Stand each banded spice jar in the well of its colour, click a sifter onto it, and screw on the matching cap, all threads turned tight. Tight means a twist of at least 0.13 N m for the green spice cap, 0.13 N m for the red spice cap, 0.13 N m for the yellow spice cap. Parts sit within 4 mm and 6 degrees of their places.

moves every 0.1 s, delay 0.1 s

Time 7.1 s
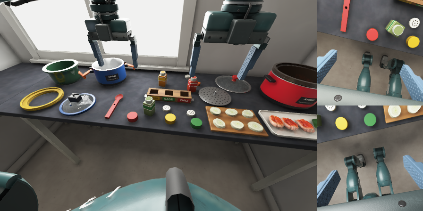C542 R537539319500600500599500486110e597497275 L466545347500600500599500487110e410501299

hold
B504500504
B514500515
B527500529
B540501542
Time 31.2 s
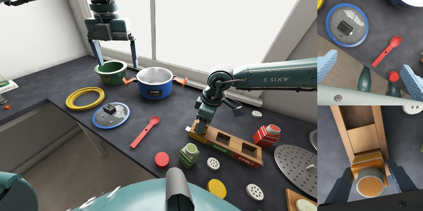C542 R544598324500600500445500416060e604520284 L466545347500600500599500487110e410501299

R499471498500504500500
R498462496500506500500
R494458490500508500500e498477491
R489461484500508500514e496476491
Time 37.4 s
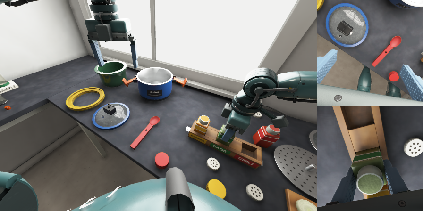C542 R563597312500600499445500416045e619522268 L466545347500600500599500487110e410501299

hold
hold
R500503500500500500515
Re499497500
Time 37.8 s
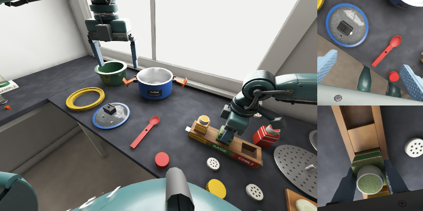C542 R563597313500600500445500416045e620522268 L466545347500600500599500487110e410501299

hold
R500499500
hold
hold
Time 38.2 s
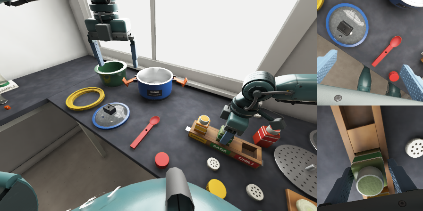C542 R563598312500600500445500416060e619521268 L466545347500600500599500487110e410501299

hold
R500492500
R501483500500498500500
R504471500500496500500
R508463500500495500500
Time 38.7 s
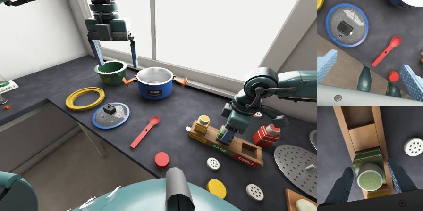C542 R563594312500600500446500416060e620520267 L466545347500600500599500487110e410501299

R517464501500494500500
R526471502500494500514
R537483502500493500500
R545494502500493500500e514509475
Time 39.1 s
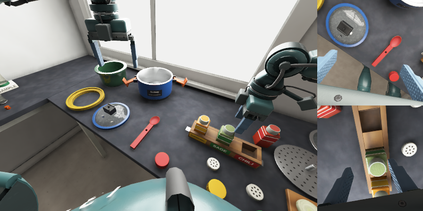C542 R570580313500600500453500412066e623518260 L466545347500600500599500487110e410501299

R549506503500493500500e513512476
R549512503500492499500
R546516503500493499500
R540515503500494500500
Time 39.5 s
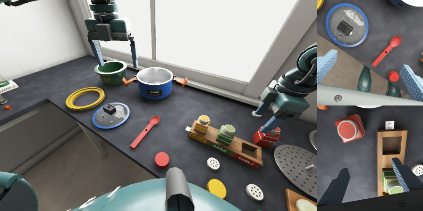C542 R590581314500600500463500407074e629523249 L466545347500600500599500487110e410501299

R530512502500495500500
R519507501500497499500
R509503501
R503501500
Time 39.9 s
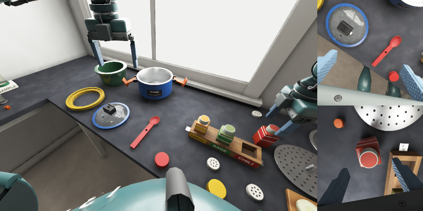C542 R603586314500600500470500405074e631528244 L466545347500600500599500487110e410501299

hold
hold
R501506499500501500486
R503514498
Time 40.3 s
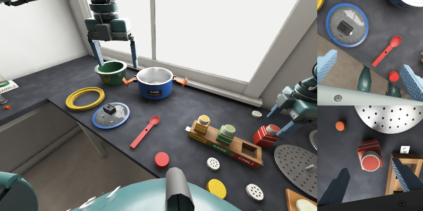C542 R604586314500600500470500405074e631528244 L466545347500600500599500487110e410501299

R503523498500502500500
R502527500
R501523500
R500516500e500501501
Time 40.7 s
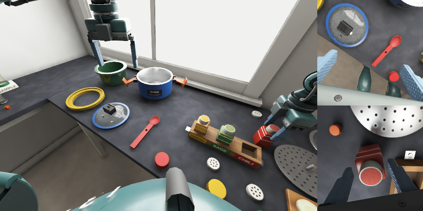C542 R605596314500600500468500405060e632531244 L466545347500600500599500487110e410501299

R500509500e500498500
hold
R500501500
hold
R499500500500500501476
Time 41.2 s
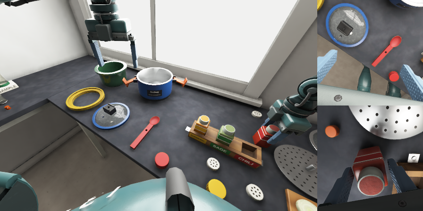C542 R605600314500600500468500405060e632531245 L466545347500600500599500487110e410501299

hold
R500500500500500500500
hold
hold
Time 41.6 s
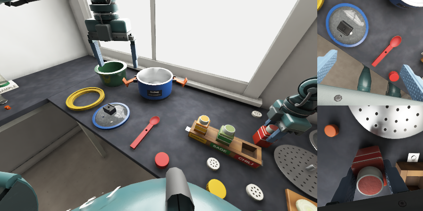C542 R605600314500600500468500405045e632531244 L466545347500600500599500487110e410501299

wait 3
R501495500500499500500
R501491500500497500500
R499487500500493500500
R498487500500488499500
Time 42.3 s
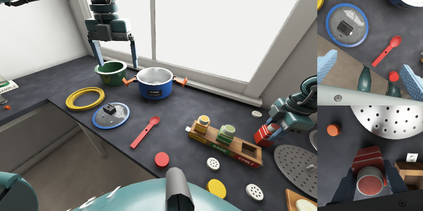C542 R605597314499600500471500404045e632531244 L466545347500600500599500487110e410501299

R497485498500484499500
R495483497500481500500
R493484496500481500500
R491487495500481500500
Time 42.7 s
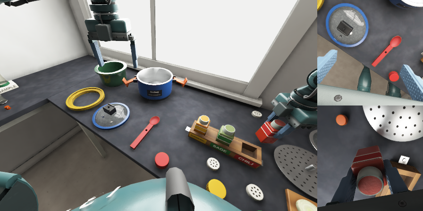C542 R603591313500600500495500400045e632530243 L466545347500600500599500487110e410501299

R489489493500480500500
R487491492500480500500
R486493492500480500500
R485495492500480500500
